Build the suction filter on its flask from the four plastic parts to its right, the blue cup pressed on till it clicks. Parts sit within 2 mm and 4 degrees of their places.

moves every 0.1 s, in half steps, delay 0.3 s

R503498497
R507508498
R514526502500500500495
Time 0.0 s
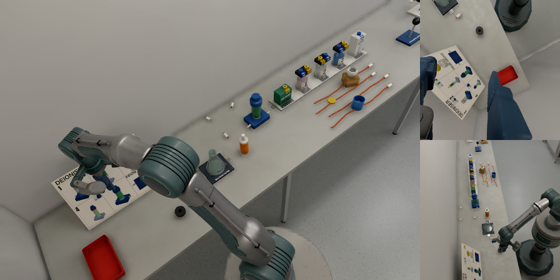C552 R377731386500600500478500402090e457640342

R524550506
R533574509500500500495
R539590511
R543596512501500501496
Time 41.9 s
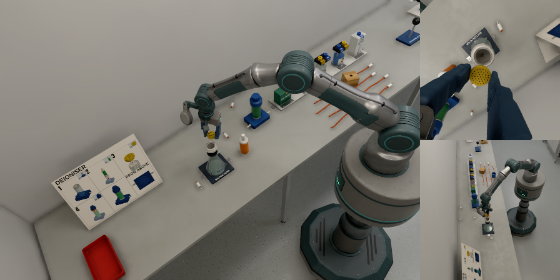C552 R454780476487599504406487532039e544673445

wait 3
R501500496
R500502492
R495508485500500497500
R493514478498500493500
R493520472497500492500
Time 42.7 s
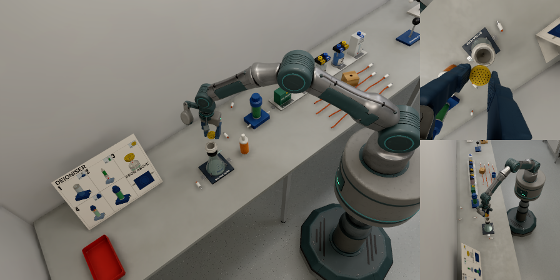C552 R455780476487599504406487532039e544674445

R493520472498500493500
R495518476498500496500
R497518483
R500516492499500499500
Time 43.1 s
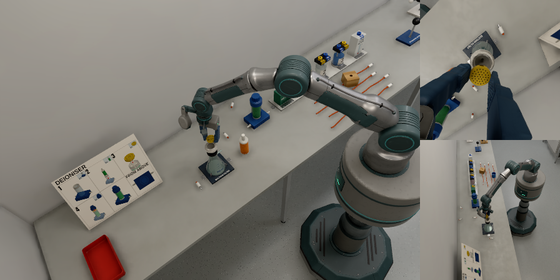C552 R453784471492600503406491532039e540679443

R503512497
R503508500
R503506500
R503504500
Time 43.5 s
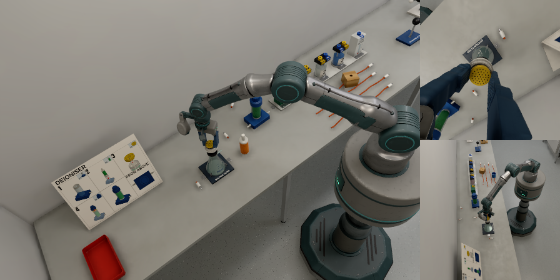C552 R452788468494600502405494532039e539682443

hold
hold
R504498498500500500516
hold
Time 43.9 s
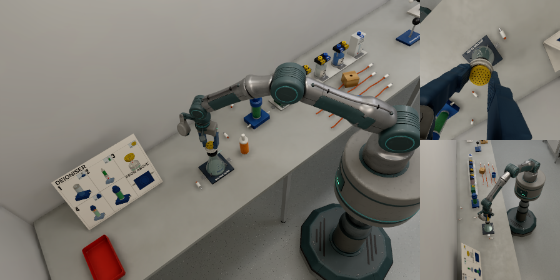C552 R452789469494600502405493532039e538683443

hold
R501498499
hold
hold
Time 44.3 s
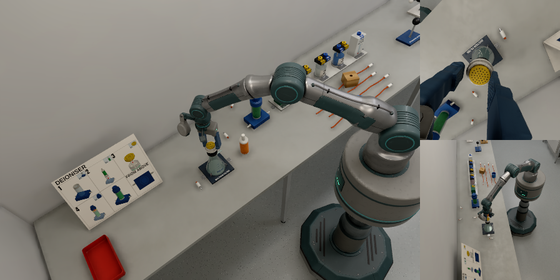C552 R452789468494600502405493532055e538683443

hold
R503484500
R509470505500500500503
R536462517
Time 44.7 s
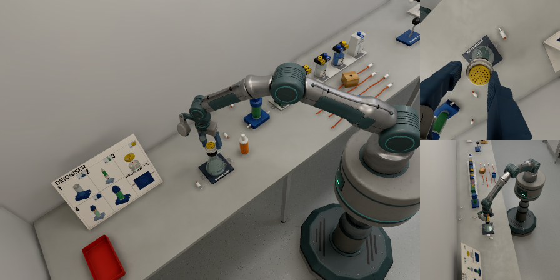C552 R452789468494600502405494532055e538683443

R569464528500500500505
R593468537
R602474543500502500503
R605480543500500497500
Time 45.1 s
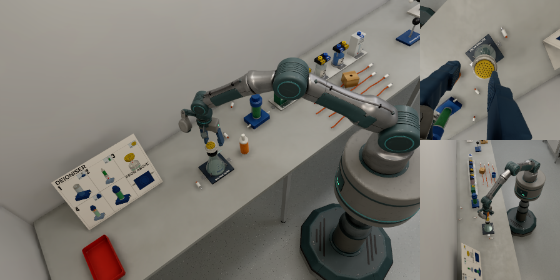C552 R458784472494600502405494532060e543674444

R605484543500500497503
R605486543
R606488544500500497500
R606492544
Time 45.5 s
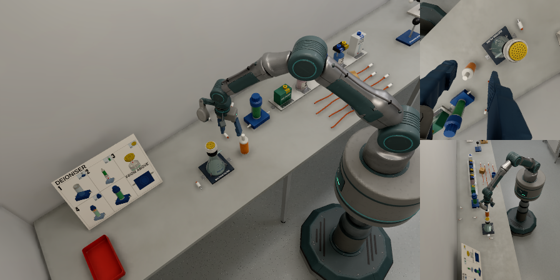C552 R480780480494600502405494532066e555660448

R606496544500500497505
R606500544
R606504544500500497503
R605508543
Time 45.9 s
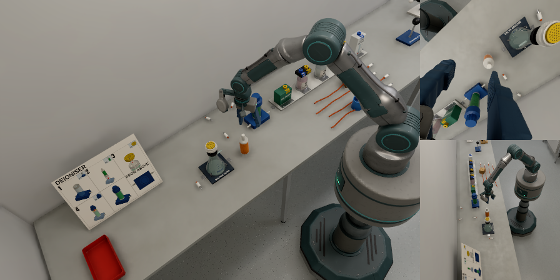C552 R501778490494600502405494532071e567651452

R605512543500502497503
R606518541
R603522541501500499503
R601528541
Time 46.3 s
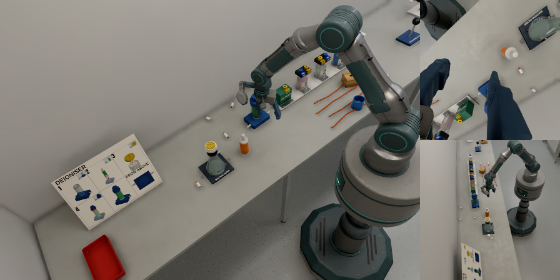C552 R523780499495600501405495532077e577646458

R601530541501500496500
R599536540
R599538540
R599542540
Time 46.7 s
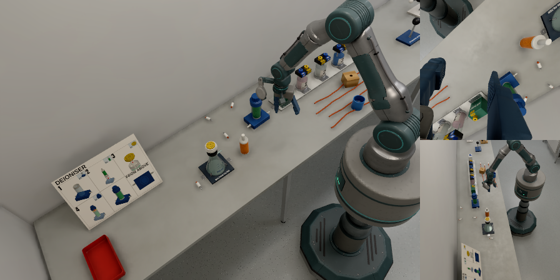C552 R545786508496600501405496532080e585645465

R596542540
R596542540
R596542540500500497500
R599540540
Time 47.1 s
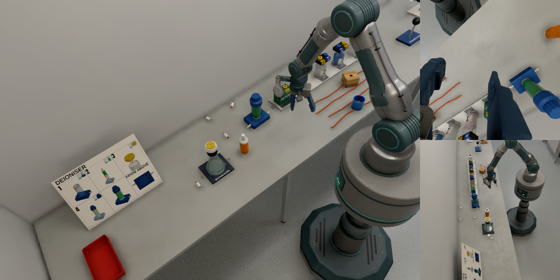C552 R565795516497600501405496532080e592649475

R598540542
R599536540
R599534543503500497500
R601530544
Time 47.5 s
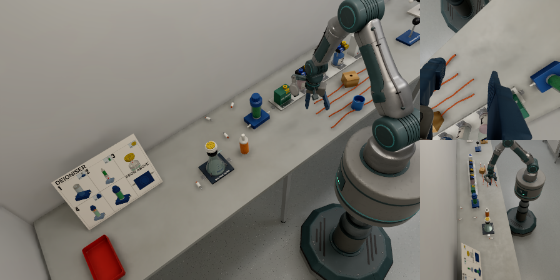C552 R585804525497600500405497532080e601654486

R601528541
R602524543500500497500
R602522543
R601520544
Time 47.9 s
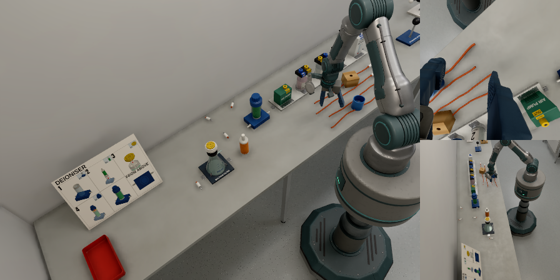C552 R606812534498600501405498532080e614660495

R601518544
R596514540
R586510536
R569508528
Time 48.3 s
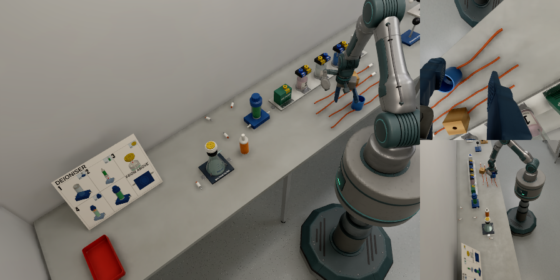C552 R627816543498600500405498532080e627666501

R555506521500500497500
R536502514
R522500509
R510500501
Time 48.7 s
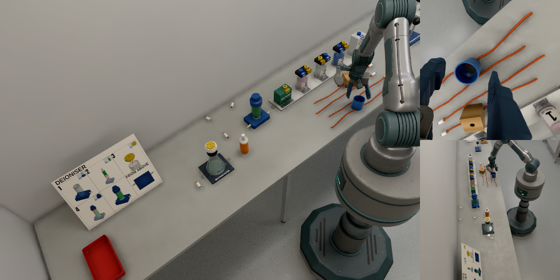C552 R642819549499600500405499532080e637671504

R504498498
hold
hold
hold
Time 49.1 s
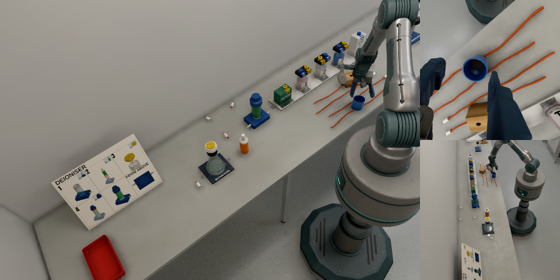C552 R645819551500600500405500532080e639672504

hold
hold
R499498499
hold
R500498497
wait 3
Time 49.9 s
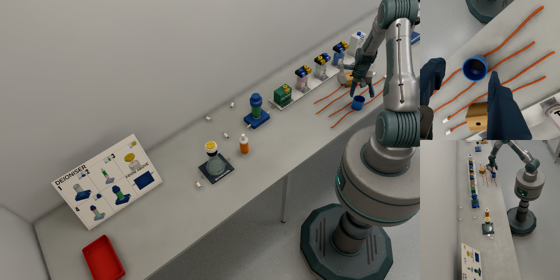C552 R645819551500600500405500532080e638672504

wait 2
R501514501501500499497
R504532504501500499495
R506544503
R507544501500502500495
R506536497
R507524495
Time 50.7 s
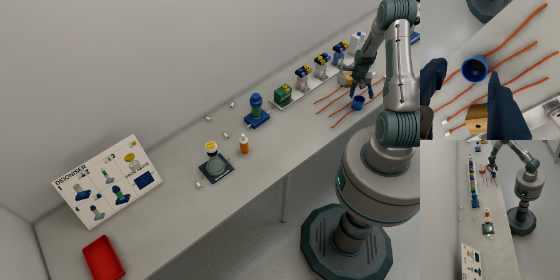C552 R645824551500600500405500532075e639677507

R506510497
R503502497
hold
hold
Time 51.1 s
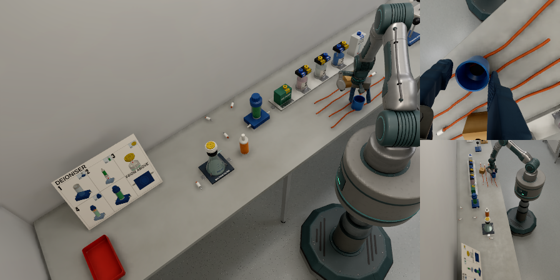C552 R646831551500600500405500533070e640681509

R501498499501500501483
hold
hold
hold
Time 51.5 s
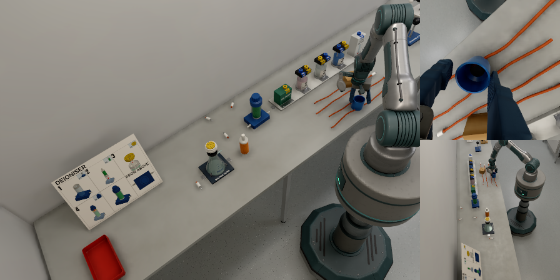C552 R646831551500600500405500533070e640681509

hold
hold
R493480496500500500490
R480462489
R450456478
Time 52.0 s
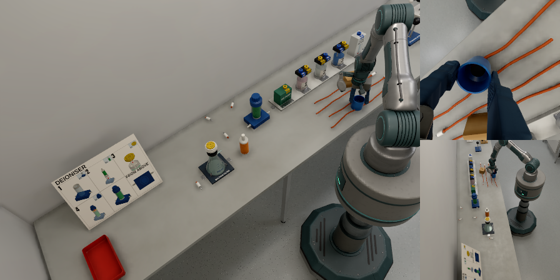C552 R646831551500600500405500533059e640681509

R419460466
R401464460
R397464459
R395466457
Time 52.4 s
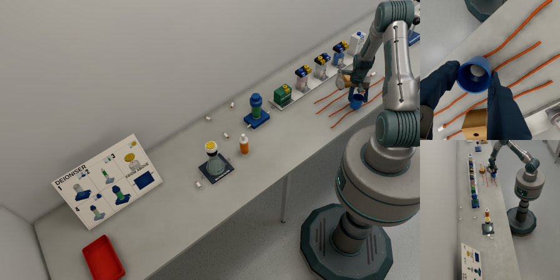C552 R639825549500600501405500533058e633674506

R395466457
R396466456
R396466456
R395466457
